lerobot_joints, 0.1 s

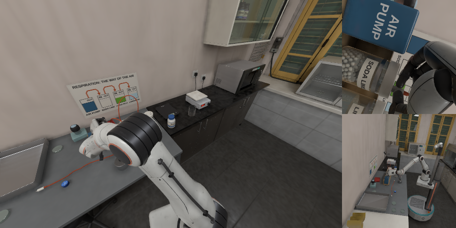R joints -44 32 101 81 -54 -106, 724 343 151, 74 -58 -35, 62 78 3, 0, tips 24 51 155, 27 78 157, 9 65 88, -14 62 79, -32 59 72. Torso joints 499. Base. Camera 23 131 719, 75 -25 -62, -31 -95 0
{"j1.pos": -43.9, "j2.pos": 31.8, "j3.pos": 100.7, "j4.pos": 80.9, "j5.pos": -53.7, "j6.pos": -106.4, "grip.pos": 0, "thumb_x.pos": 24.2, "thumb_y.pos": 50.8, "thumb_z.pos": 154.8, "index_x.pos": 26.8, "index_y.pos": 78.3, "index_z.pos": 157.1, "middle_x.pos": 8.9, "middle_y.pos": 64.7, "middle_z.pos": 88.4, "ring_x.pos": -14.1, "ring_y.pos": 61.8, "ring_z.pos": 79.0, "little_x.pos": -31.7, "little_y.pos": 59.5, "little_z.pos": 71.8, "t1.pos": 499.3, "forward.pos": 0.0, "left.pos": 0.0, "turn_left.pos": 0.0}

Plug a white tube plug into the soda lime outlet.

{"j1.pos": -45.3, "j2.pos": 31.4, "j3.pos": 100.8, "j4.pos": 82.9, "j5.pos": -54.9, "j6.pos": -107.0, "grip.pos": 1, "thumb_x.pos": 24.2, "thumb_y.pos": 48.8, "thumb_z.pos": 154.8, "index_x.pos": 26.8, "index_y.pos": 80.3, "index_z.pos": 157.1, "middle_x.pos": 8.9, "middle_y.pos": 64.6, "middle_z.pos": 88.5, "ring_x.pos": -14.3, "ring_y.pos": 61.9, "ring_z.pos": 78.8, "little_x.pos": -31.0, "little_y.pos": 59.8, "little_z.pos": 71.7, "t1.pos": 499.3, "forward.pos": 0.1, "left.pos": -0.1, "turn_left.pos": 0.0}
